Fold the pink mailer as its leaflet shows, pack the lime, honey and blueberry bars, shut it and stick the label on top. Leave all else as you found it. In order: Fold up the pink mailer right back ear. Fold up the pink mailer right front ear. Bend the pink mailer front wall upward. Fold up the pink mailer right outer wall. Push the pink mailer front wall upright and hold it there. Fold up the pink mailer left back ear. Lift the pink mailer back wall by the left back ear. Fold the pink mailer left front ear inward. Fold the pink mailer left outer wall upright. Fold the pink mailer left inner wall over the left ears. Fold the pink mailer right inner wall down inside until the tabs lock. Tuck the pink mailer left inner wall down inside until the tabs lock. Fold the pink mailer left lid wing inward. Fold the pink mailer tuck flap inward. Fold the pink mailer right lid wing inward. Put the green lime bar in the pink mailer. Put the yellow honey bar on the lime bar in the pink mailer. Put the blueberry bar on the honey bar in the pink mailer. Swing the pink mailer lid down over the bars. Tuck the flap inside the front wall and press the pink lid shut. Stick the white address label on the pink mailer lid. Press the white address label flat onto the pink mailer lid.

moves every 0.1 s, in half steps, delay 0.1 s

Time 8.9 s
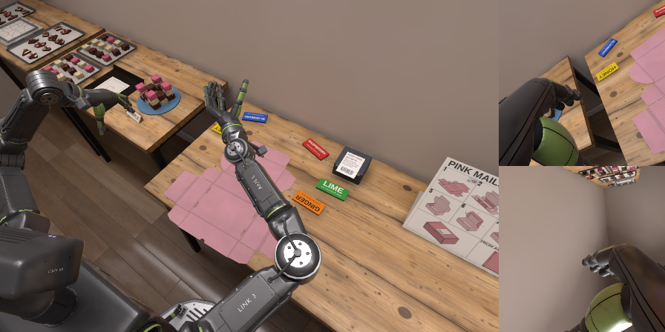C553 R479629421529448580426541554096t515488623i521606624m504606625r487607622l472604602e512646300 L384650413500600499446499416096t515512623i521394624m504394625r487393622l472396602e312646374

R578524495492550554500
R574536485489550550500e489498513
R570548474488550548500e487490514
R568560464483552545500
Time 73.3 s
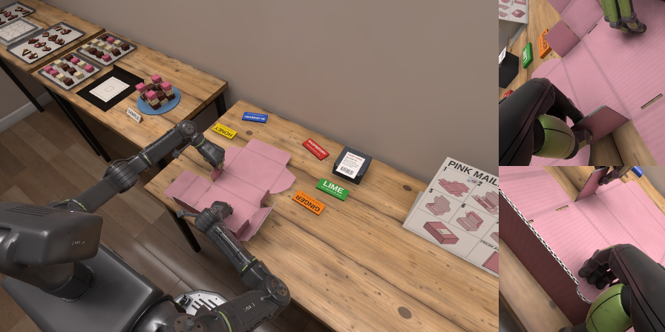C553 R450755376495600496522505597067t515502624i520585624m503583623r487582621l472584609e497712297 L445745433507599511416500554000t515458624i516446625m507455563r490457556l478459551e374693390

L475480459526500484500
L469484454529500481500
L468492451530502479500
L469502449530502479500
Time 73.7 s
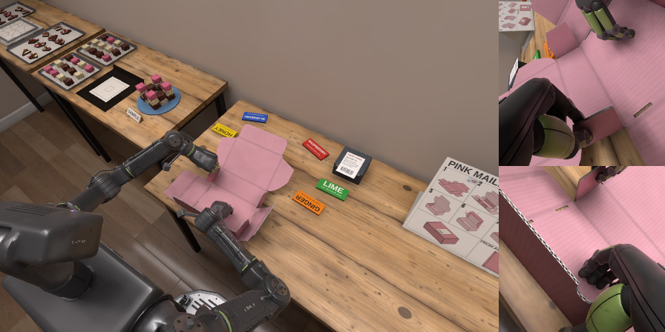C553 R450755377495600496522505597066t515502624i520584624m503582623r487582621l472584609e497712297 L441741425519593531416499554000t514457624i516446625m507455563r490457556l478459551e356702385

L469510449532500480500
L471520450530500479500
L472528453527502482500t505475488
L475532459519502489500
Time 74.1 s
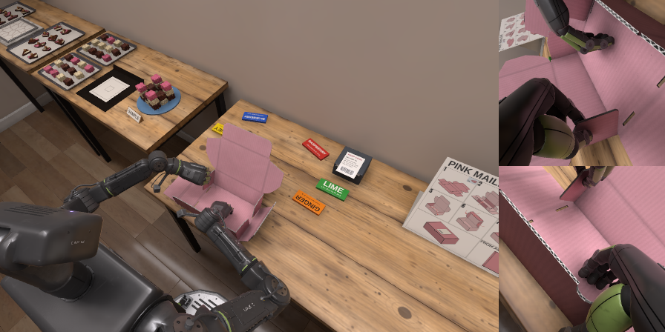C553 R450755376495600496522505597067t515502624i520585624m503583623r487582621l472584609e497712297 L435742416534579552416501554000t514457624i516446625m507455563r490457556l478459551e336708374

L480532468
L488526479
L493518488
L505498507493502505500
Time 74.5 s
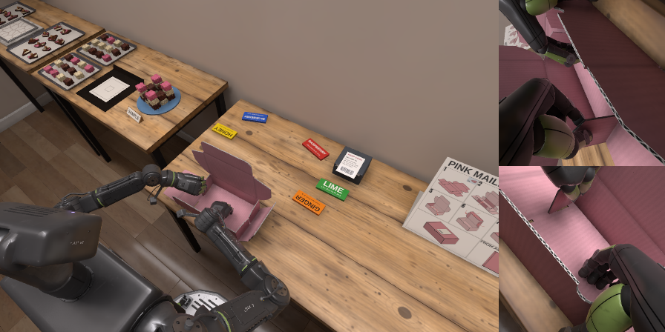C553 R450755376495600496522505597067t515502624i520585624m503583623r487582621l472584609e497712297 L432746411537574557416500554000t514458624i516446625m507455563r490457556l478459551e328710367

L519478529487502509500
L527470542482500514500
L526480539477500516500
L524488534477500516500t505474488i505526487
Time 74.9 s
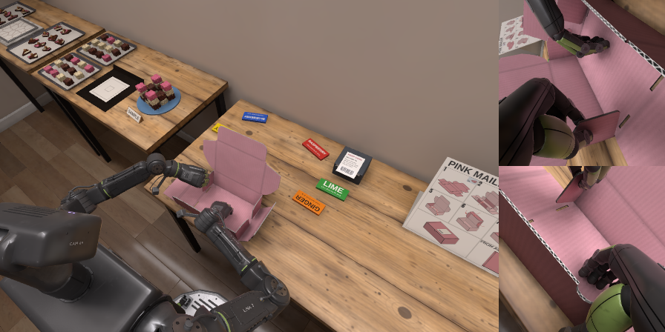C553 R450755376495600496523505597067t515502624i520585624m503583623r487582621l472584609e497712297 L435742416532581549416500554000t515458624i516446625m507455563r490457556l478459551e335708373

L522492533477500516500t505476489i505523488
L517494530481500513500t502489496i502511496
L513498524484500510500t499500500i500499500
L510500520488500507500t500502500i500497500
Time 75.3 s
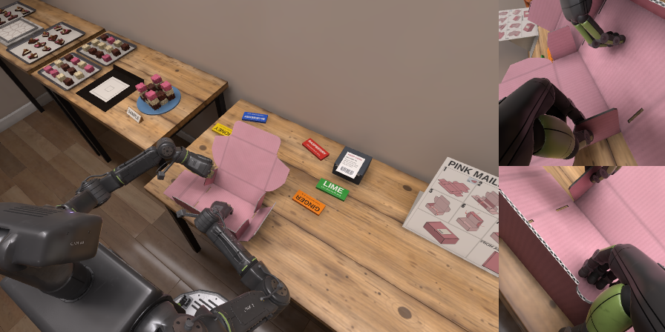C553 R450755376495600496522505597067t515502624i520585624m503583623r487582621l472584609e497712297 L439740422523591535416500555000t515458624i516446625m507455563r490457556l478459551e347704381

L508500520489500508500t500504500i499496500
L506500514493500505500t501514500i499488500m500500502r500501502l500501502
L504498506t501515500i499487500m500501507r500502506l501502505
L491474487t500511500i499492500m500500506r500501504l500501504
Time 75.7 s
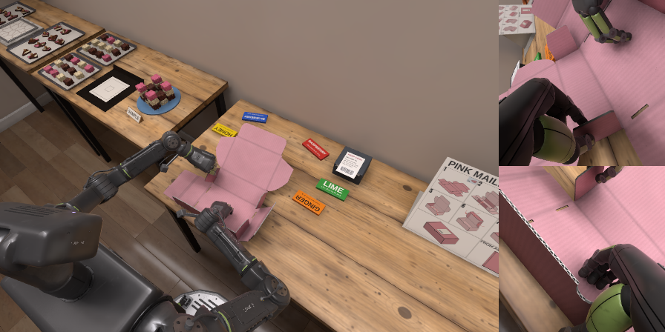C553 R450755376495600496522505597067t515502624i520585624m503583623r487582621l472584609e497712297 L440740425519594529416500555005t515467624i516438625m507455564r490457557l478459552e353702385

L474440465t500504500m500500503r500503504
L445440476495492502500m500502504r500502504l500500502
L415464506488484503500m499502504
L398488522483478503500
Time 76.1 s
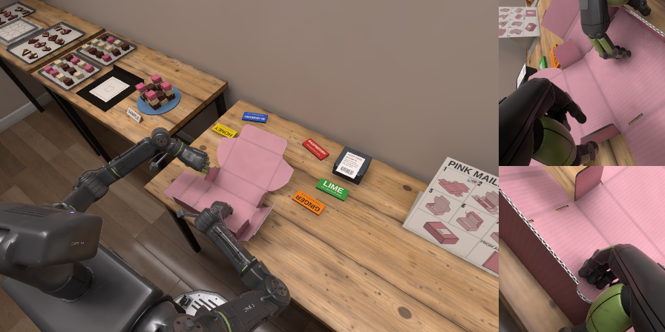C553 R450755376495600496522505597067t515502624i520585624m503583623r487582621l472584609e497712297 L431730421517595527414501551014t515474624i515432625m507457570r490461563l478460556e346700385

L394502522483476503500r500500502l500500502
L396512517484476506500m500499501
L396520512484476506500m500499501r500499501
L395528510484476506500r500499501l501500501
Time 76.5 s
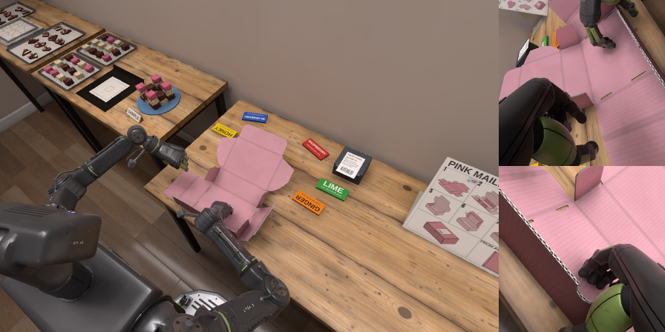C553 R450755376495600496523505597067t515502624i520585624m503583623r487582621l472584609e497712297 L408731424510598518406503535014t515474624i515432625m506458573r490461565l478460558e329696381

L398530509485478504500m500499501
L412526507485480504500m500499501
L429522505488482503500
L458514504492490503500l500501501
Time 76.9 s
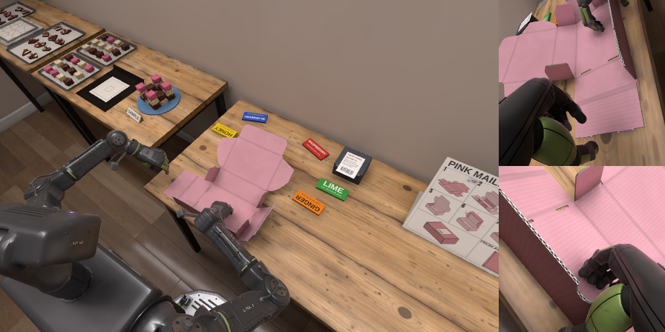C553 R450755376495600496523505597067t515502624i520585624m503583623r487582621l472584609e497712297 L387737425506600508402504519014t515474624i515432625m506457573r490460566l479460559e315691374

L486506502m500500501
L502500501
hold
hold
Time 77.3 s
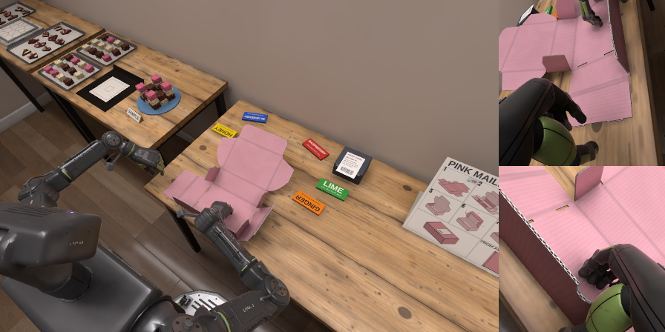C553 R450755376495600496523505597067t515502624i520585624m503583623r487582621l472584609e497712297 L383738425505600506401504516014t515474624i515432625m506457574r490460566l479461560e312689372

hold
hold
L505502503
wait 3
Lt508497500i500496501m500500502
Lt532483496i500472499m499496521r500503508l500500502
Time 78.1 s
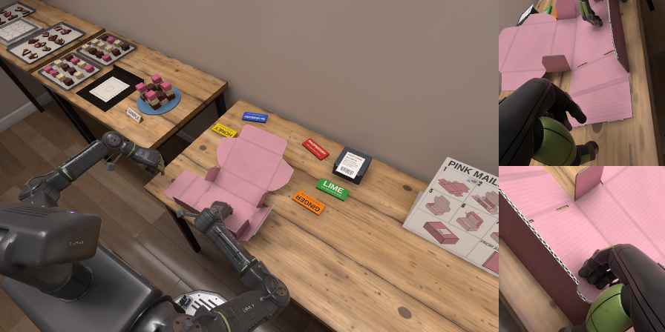C553 R450755376495600496523505597067t515502624i520585624m503583623r487582621l472584609e497712297 L383738425505600506401504516014t515474624i515432625m506457574r490460566l479461560e312689372

Lt548463482i503448490m497461549r497485541l499497521
Lt544447466i508437476m495408537r493438553l491469543
Lt516441456i509454476m499399509r493403528l481427530
Lt492454464i509478484m501430483r495409491l482421505
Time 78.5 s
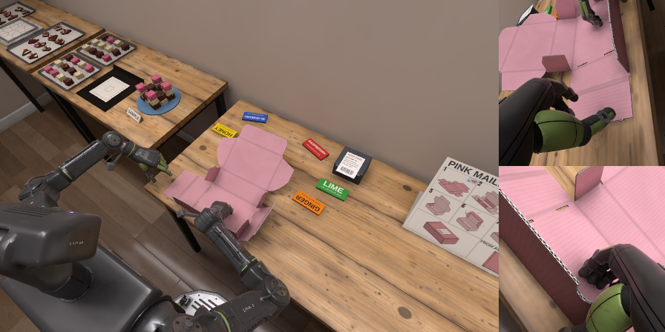C553 R450755376495600496523505597067t515502624i520585624m503583623r487582621l472584609e497712297 L383738425505600506401504516025t563442610i517383618m503422624r488447607l478458583e312689372

Lt486474480i505492492l487446484
Lt494492493i503495494m501490490l498480486
L502500501t496497499r500495495l500494494
L484518479497498501500e476484486
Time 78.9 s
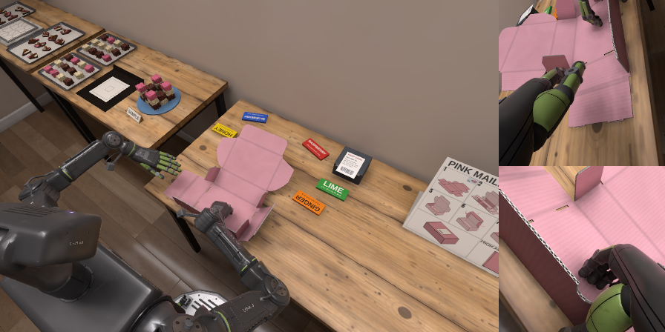C553 R450755376495600496523505597067t515502624i520585624m503583623r487582621l472584609e497712297 L383738425505600506401504516027t558398575i526359600m504351606r483357599l460380588e312689372

L461542448493494501500
L449552426488492501500
L449550418488494501500t501500500
L461538415490494502500e452432470
